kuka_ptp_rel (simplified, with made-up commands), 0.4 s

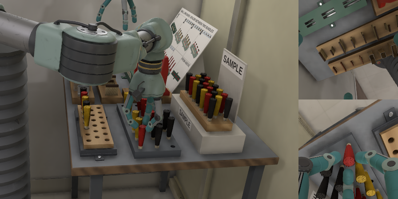R joints 84 48 -89 100 -128 105 84, 503 -268 98, 0 0 -100, -42 91 0, 26, tips 0 -21 146, 18 11 146, -18 11 146. L joints 106 39 -99 80 -116 115 -88, 566 267 248, 0 0 -100, 0 -100 0, 142, tips 0 82 147, 71 -41 147, -71 -41 147. Torso joints 318. Base. Camera 188 -1100 557, 33 85 -40, 94 -32 10

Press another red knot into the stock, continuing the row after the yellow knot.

R: PTP_REL {A1 -0.24, A2 0.00, A3 -0.04, A4 -0.02, A5 -0.07, A6 -0.25, A7 0.12}
R: GRIP(21.6)
R: SET_thumb({thumb_x 0.0, thumb_y 3.8, thumb_z 0.0})
R: SET_index({index_x -2.7, index_y -1.6, index_z 0.4})
R: SET_middle({middle_x 2.4, middle_y -1.6, middle_z 0.3})
L: PTP_REL {A1 -0.01, A2 -0.03, A3 -0.01, A4 -0.06, A5 0.00, A6 0.00, A7 -0.02}
